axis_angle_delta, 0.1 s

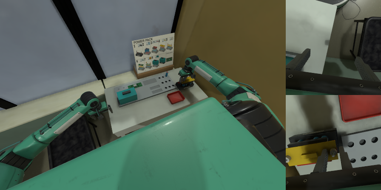R 515 -602 840, 0 -1 -100, 9 100 -1, 28. L 473 122 845, 0 0 -100, 0 100 0, 110. Base. Camera 119 -31 1493, 50 -23 -83, -41 -91 0

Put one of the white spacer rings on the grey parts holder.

right position: 0.0 0.0 0.0; rotation: 0.95 -0.32 -0.04 0.3
left position: 0.0 0.0 0.0; rotation: -0.99 0.12 0.05 0.1
